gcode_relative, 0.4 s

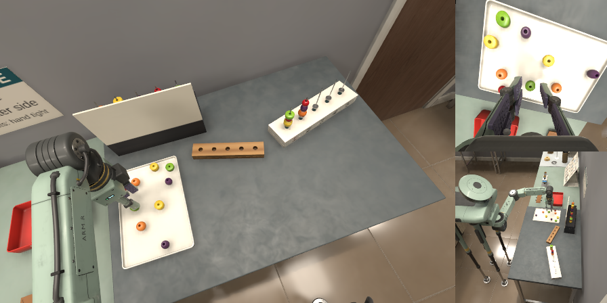R 654 359 929, 0 -1 -100, -97 -23 0, 34. Base. Camera 382 125 1486, 48 -8 -88, -34 -94 -10

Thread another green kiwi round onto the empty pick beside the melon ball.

G91 G1 X-2.1 Y12.7 Z-5.6
